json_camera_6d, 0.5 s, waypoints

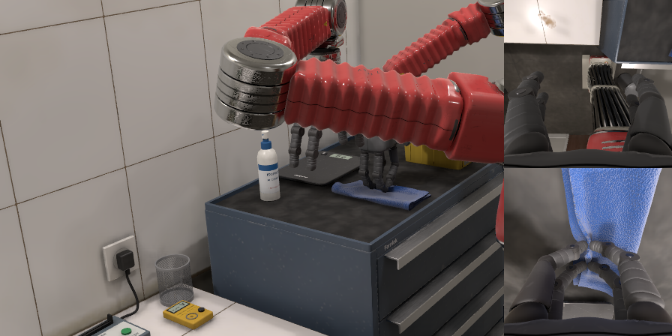R 301 39 1737, 10 94 33, -64 31 -70, 1, tips 19 -7 146, 18 10 146, -18 7 145, -18 -9 147. L 135 -32 1311, 8 95 32, 65 -29 70, 126, tips 18 74 147, 18 -74 147, -18 -74 147, -18 74 147. Camera 629, -8 -95 -32
{"right": {"position": [0.301, 0.039, 1.737], "rotation": [0.761, 0.146, -0.632, -0.641, 0.313, -0.700], "gripper": 0.001, "thumb": [0.019, -0.007, 0.146], "index": [0.018, 0.010, 0.146], "middle": [-0.018, 0.007, 0.145], "ring": [-0.018, -0.009, 0.147]}, "left": {"position": [0.135, -0.032, 1.311], "rotation": [-0.752, -0.148, 0.643, 0.654, -0.291, 0.698], "gripper": 0.126, "thumb": [0.018, 0.074, 0.147], "index": [0.018, -0.074, 0.147], "middle": [-0.018, -0.074, 0.147], "ring": [-0.018, 0.074, 0.147]}}

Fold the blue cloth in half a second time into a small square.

{"right": {"position": [0.302, 0.027, 1.735], "rotation": [0.761, 0.146, -0.632, -0.645, 0.268, -0.716], "gripper": 0.000, "thumb": [0.019, 0.016, 0.132], "index": [0.018, -0.023, 0.125], "middle": [-0.018, -0.025, 0.125], "ring": [-0.018, 0.026, 0.125]}, "left": {"position": [0.134, -0.032, 1.312], "rotation": [-0.752, -0.148, 0.643, 0.654, -0.291, 0.698], "gripper": 0.126, "thumb": [0.018, 0.074, 0.147], "index": [0.018, -0.074, 0.147], "middle": [-0.018, -0.074, 0.147], "ring": [-0.018, 0.074, 0.147]}}
